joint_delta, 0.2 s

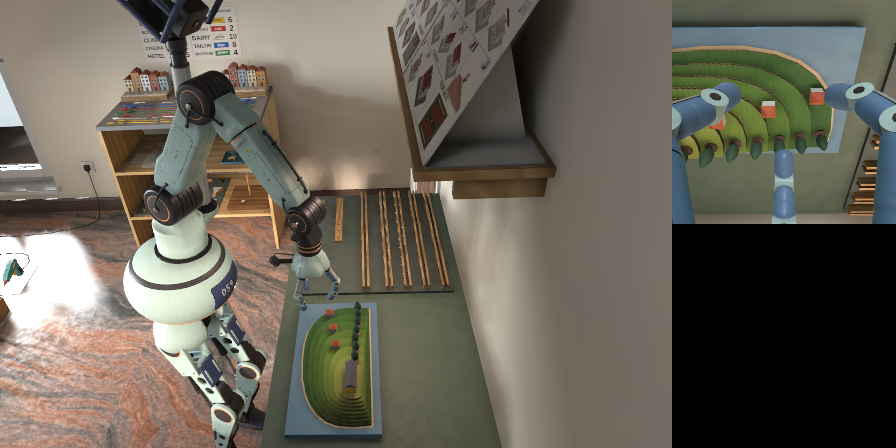R joints 13 22 115 1 40 -89, 423 -101 989, -1 0 -100, 26 97 -1, 71, tips 0 -45 147, 37 22 147, -37 21 147. Torso joints 320. Base. Camera 822 -1022 1909, -27 77 -57, 95 29 -6

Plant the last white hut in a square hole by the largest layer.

R550461502506537443517t500492500i508505500m492505500 B500500500
